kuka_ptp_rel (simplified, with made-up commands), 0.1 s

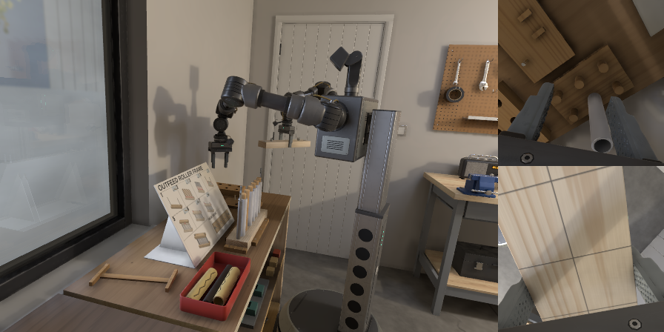R joints 119 38 -122 111 -70 16 -86, 500 -298 290, 0 0 -100, 91 -42 0, 85. L joints 105 28 -120 85 -69 15 117, 585 270 221, -1 0 -100, 51 86 0, 56. Torso joints 822. Camera -304 1420 545, 52 -83 -21, -84 -54 6

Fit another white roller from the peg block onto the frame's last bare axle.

R: PTP_REL {A1 -0.05, A2 0.03, A3 -0.02, A4 0.00, A5 0.03, A6 -0.05, A7 -0.02}
R: GRIP(74.5)
L: PTP_REL {A1 -1.00, A2 -2.31, A3 -1.13, A4 -5.81, A5 0.48, A6 2.06, A7 1.05}
